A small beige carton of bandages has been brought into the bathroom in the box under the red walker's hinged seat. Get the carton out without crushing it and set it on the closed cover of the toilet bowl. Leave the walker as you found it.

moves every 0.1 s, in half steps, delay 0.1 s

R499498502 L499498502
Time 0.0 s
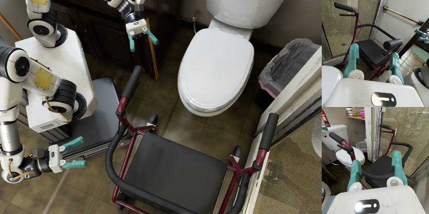C568 R433701293596507528529470409072e394646337 L476705389537507407407495463072e398650432

R512502499500500502500 L501496504
R532506494501498506500 L504494507
R557510490503498512500 L507490511502502500500
R582516488504500517500 L508484515504502499500
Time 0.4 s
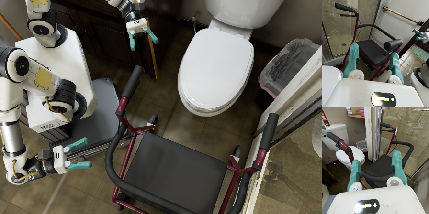C568 R440703292595511529531473409072e395646337 L477704390536508407407495464072e398650432

R597518491505502521500 L513480519504502499500
R602518496506506523500e586498514 L513476521503502497500
R606518503506510523500e618506535 L515474521505502497500
R606514511504514524500e621516559 L515470521505504497500
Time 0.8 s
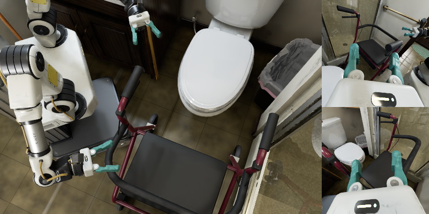C568 R462707291593526528533482407072e411646340 L480699394535511407406498465072e397650433

R603512518504520524500e607526583 L515468521506504499500
R599508527503526522500e581534598 L513466521506504499500
R599508536505530521500e561542615 L513464519505502497500
R594506541505534521500e539550618 L512464516507502496500
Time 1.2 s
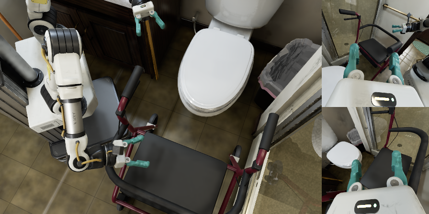C568 R484710296590541514519490402072e429652359 L483692398532514407405501467072e397650434

R592504550505540521500e521558627 L512462514507504496500
R586504557507544521500 L511462510507504496500
R579506561507548519500 L510462506507504496500
R571508565506552517500 L508460500507504496500
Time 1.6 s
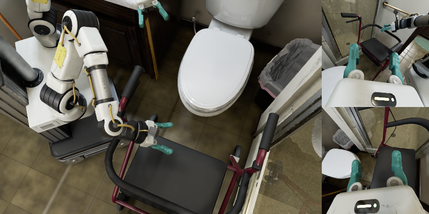C568 R503711308582556489489496401072e431665384 L486685400530519407405505470072e397650434

R561508565508552515500 L507458496507504496500
R548508560507550511500 L504460493507504496500
R538510555504548507500 L501462485509504496500
R534514554504548507500 L499462478509504496500
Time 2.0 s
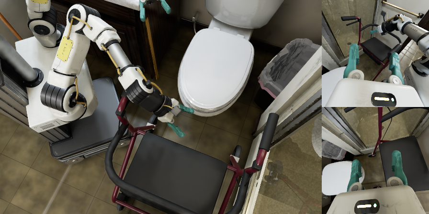C568 R514714321568564464454498411072e428680399 L488676399528525407404510474072e397650433

R526522549505548505500 L497462470509504496500
R518530547505552503460 L493464465509504496500
R508540543505558503460 L489466455509504496500
R499550537502562501460 L484470444511504493500
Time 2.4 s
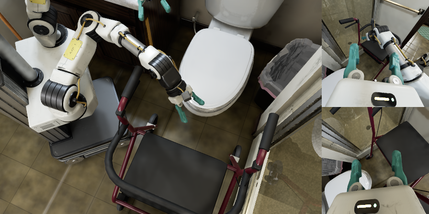C568 R519720331547568443424498435072e431700405 L487669391526530408404514478072e395649431

R488566526498564500500 L480476433511504493500
R477580514494562499500 L475480424511504493500
R468588497492556500460 L471488416511504495500
R461588485490548502468 L466496410511504495500
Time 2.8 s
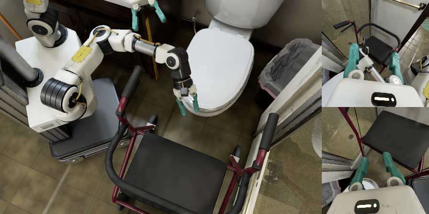C568 R515737335517564425403496475017e435719404 L482665375524537410404520482072e391648428

R459580477488538503500 L462504404511502493500
R463568474490528502500 L460508403511502493500
R474546479495516503500 L456516404509502494500
R487522489497508503500 L454520404509502494500
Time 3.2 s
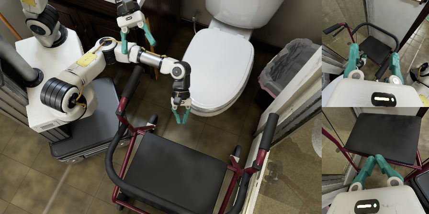C568 R508752330499559419400493497000e436730402 L474667354524543413404525486072e387647425

R493508496 L452524405509502494500
L453528407509502496500
L451534407507502496500
L449536409507500496500
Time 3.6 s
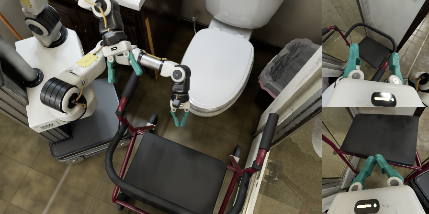C568 R507753329497558419400492498000e436731401 L464673333524547415405530490072e387647422

L448538412507500496500
L444542415507500496500
L443546419505500497500
L439550420505498497500
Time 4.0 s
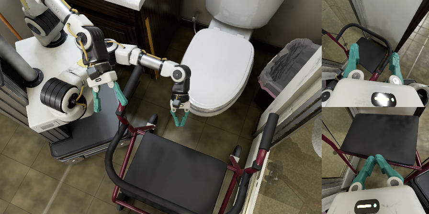C568 R507753329497558419400492498000e436731401 L453682314525551418406533491072e388648416

L440550430
L442548440504498499500
L452542454504498499500e487510464
L461532468e483506471
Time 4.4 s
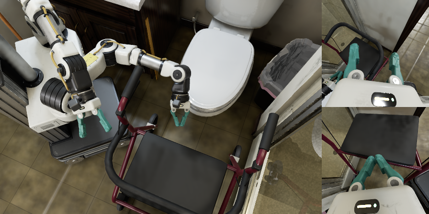C568 R507753329497558419400492498000e436731401 L441693301527553420406534491072e387650409

L475520481
L488508495500498500500
hold
hold
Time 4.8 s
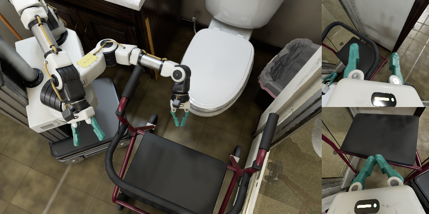C568 R507753329497558419400492498000e436731401 L438696298528553420407534490072e386651406

hold
hold
hold
R496496501 L496496501
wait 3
L499500502
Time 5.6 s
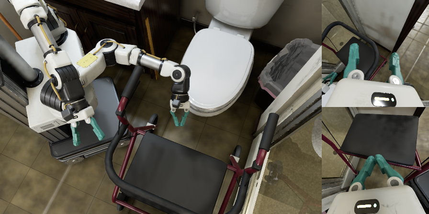C568 R507753329497558419400492498000e436731401 L438695298528553420407534490072e386651406

R498506500e500512500 L499508502e500508500
R498518500e500526500 L496520501e498522500
R498532500e500536500 L496532501e500536500
R498544500e500544500 L498542500e500542500
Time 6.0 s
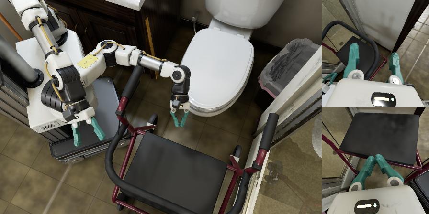C568 R507756329497558419400492498000e436736401 L438699298528553420407534490072e386655407

R498554500e498548499 L498554500e503544497
R498544500e500544500 L498546500e502542500
R499538502e500542500 L498540500e500542500
R499536502e500540500 L499538502e500542500
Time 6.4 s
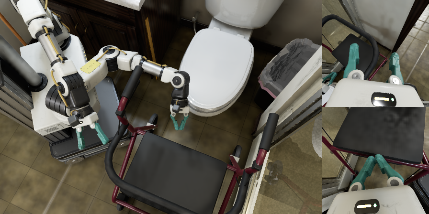C568 R507767329497558419400492498000e436745401 L438709298528553420407534490072e386664406

R498540500e500542500 L498542500e500542500
R498540500e500542500 L498540500e500542500
R498538500e500542500 L498538500e500542500
R498538500e500542500 L499538502e500542500
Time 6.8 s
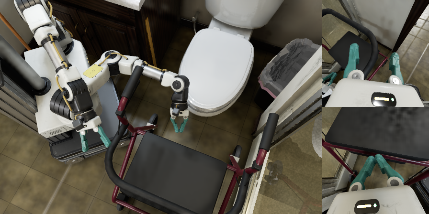C568 R507776329497558419400492498000e436755401 L438719298528553420407534490072e386673406

R498540500e500542500 L499538502e500542500
R498534500e500538500 L496534501e498540500
R500526500e502534501 L496526501e496540501
Re502520501 L498512500e498524500
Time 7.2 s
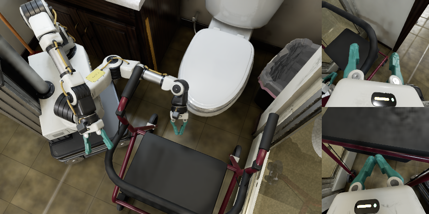C568 R507785329497558419400492498000e436763401 L438727298528553420407534490072e386682406

R498500500
hold
hold
hold
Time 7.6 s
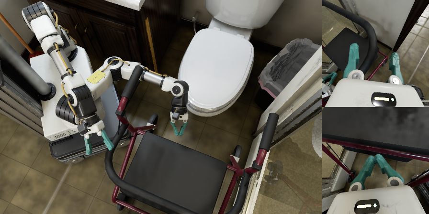C568 R507785329497558419400492498000e436764401 L438728298528553420407534490072e386683406

R497502495 L504510493
R495506489 L508522484
R494506485 L513530476
R494504485 L513532478
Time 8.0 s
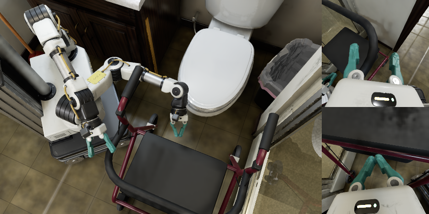C568 R506787327497558419400492498000e436764401 L440732295528553420407534490072e388685403

R494504485 L514532482
R494504485 L511526487
R496502491 L504514493
hold
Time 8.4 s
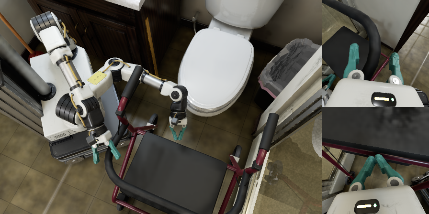C568 R505788324497558419400492498000e436765401 L443738292528553420407534490072e392688399

hold
L499498502500502500460
L499498502500502500460
L498498500500500500460
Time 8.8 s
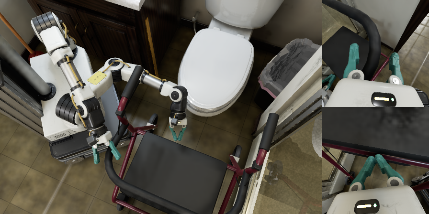C568 R505788324497558419400492498000e436765401 L443738292527553420406534491072e392688400

hold
hold
L499500502500500498460
L498500500500500498468
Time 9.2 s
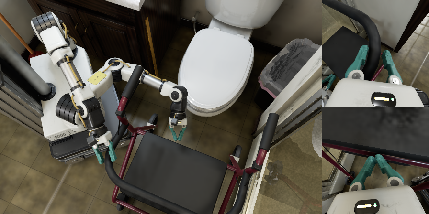C568 R505788324497558419400492498000e436765401 L443738292528553420407535490028e392688400

L496500501
R498498499
R496498491
R491498482
R489498480
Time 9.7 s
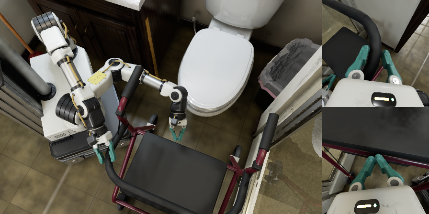C568 R505788323497558419400492498000e436765401 L443738292528553420407535490027e392688400

R489498480
R490498484
hold
R498498490
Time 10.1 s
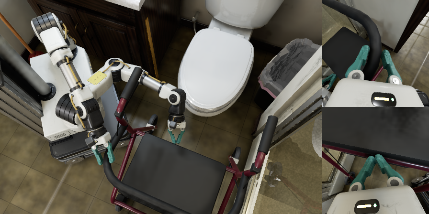C568 R503788321497559419400493498000e436765401 L441738291527553419407535492027e392688399

hold
hold
R494492485
R493484479
R490474478
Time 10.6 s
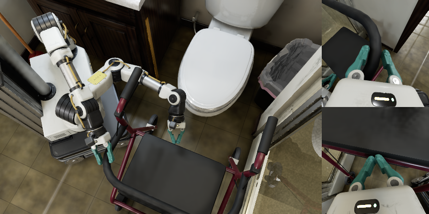C568 R503787320498559419400493498000e437764401 L441738291527553419407535492027e392688399

R491470480
R490466484 L512500514502496500500
R490464484
R490464484
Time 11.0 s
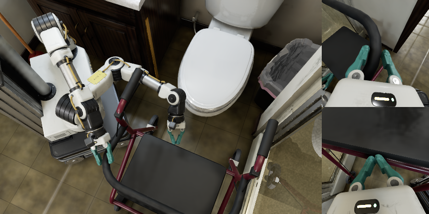C568 R503781319498559419400493497000e438761401 L441738291526553419406534492027e392688399

R490466484
R490468484
R490470484 L513500511
R492480485
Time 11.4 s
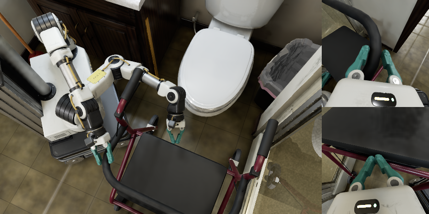C568 R503775318498559419400493497000e438759401 L441738291526553419406534492027e392688399

hold
R493496489
hold
R494498491
R499500504
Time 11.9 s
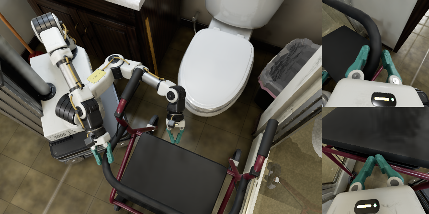C568 R502773317498559419400493497000e439758401 L441738291526553419406534492027e392688399

R504504517
R508516525
R510528522
R504534509
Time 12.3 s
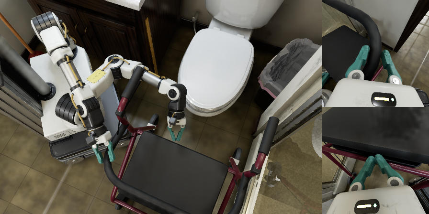C568 R504777321497558419400492498000e438760401 L442738292527553420406534492027e392688400

R497536497 L502500500
R492530483
R488520474
R487506472
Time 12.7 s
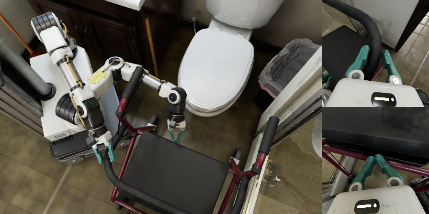C568 R503784318497558419400492498000e437763400 L442738292527553420406534492027e392688400

R488492474498502499500
R491468480495502495500
R491446482492502494500
R491432482488504493500
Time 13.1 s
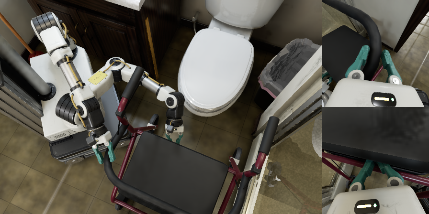C568 R501777313498555416400496500000e438763400 L442738292527553420406534492027e392688400

R488428478486504491500
R488428476485502489500
R485430473485502489500
R485432471485504489500
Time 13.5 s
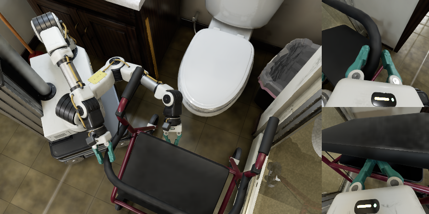C568 R499764308500547412400503502000e439761400 L442738292527553420406534491027e392688400

R484434469483504490500
R481436465483502488500
R480438462483502488500
R479438458483504488500
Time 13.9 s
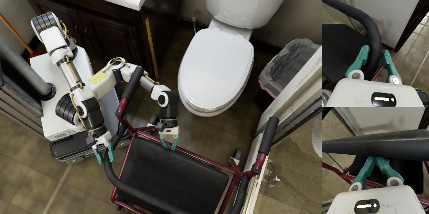C568 R496752300502537407401512503000e442761398 L442738292527553420406534491027e392688400

R479442456483502488500
R478446454482502486500
R476448452482502486500
R476452450482500486500
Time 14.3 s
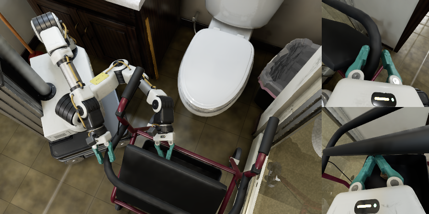C568 R492741290503526403403522503000e445761395 L442738292527553420406534491027e392688400

R475456448483500488500
R478462454485500489500
R481470464487500491500
R489482480492502494500
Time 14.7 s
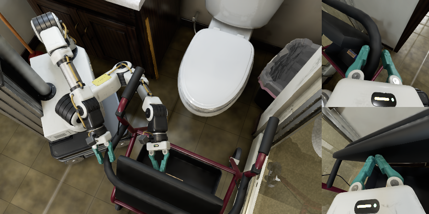C568 R488734280506516401405530499000e449759392 L442738292527553420406534491027e392688400

R494490491
hold
hold
R503512512500496500500
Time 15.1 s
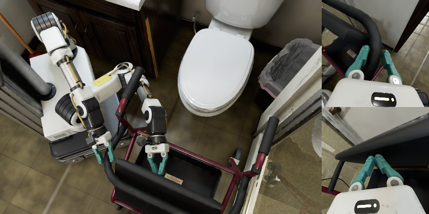C568 R487733279505515401405531500000e449760392 L442738292527553420406534492027e392688400

R512532524502494500500
R529560526506486501500
R540582521511478502500
R543592516515474503500
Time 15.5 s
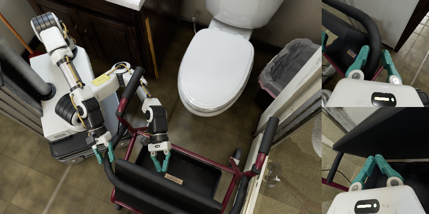C568 R493745284515519403405531492000e444763395 L442738292527553420406534491027e392688400

R546594511517472504500
R543590508518470506500
R540588505518468508500
R536584504519468510500e516444498
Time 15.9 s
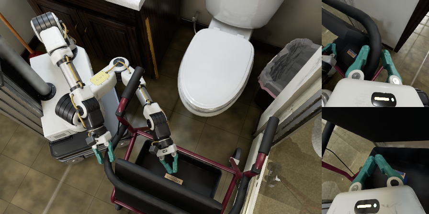C568 R503768285536533413408529473000e444755398 L442738292527553420407534491027e392688400

R530576503517470510500e519488485
R527566502517470512500
R523562501516468515500
R518554500516468515500
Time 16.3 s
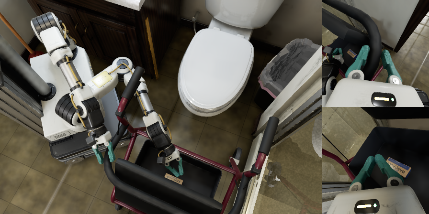C568 R508781285548545425412525459000e448758394 L442738292527553420407534491027e392688400

R514550499516470517500
R508540500515472519500
R502534501513472521540
R496528501512472522540e521512468
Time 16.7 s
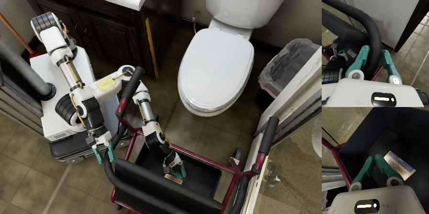C568 R510791285555560441420518443000e452763388 L442738292527553420407534491027e392688400

R492522500512474522540e521508468
R487514499512474524540
R484508500510474524540
R476500502510476524540
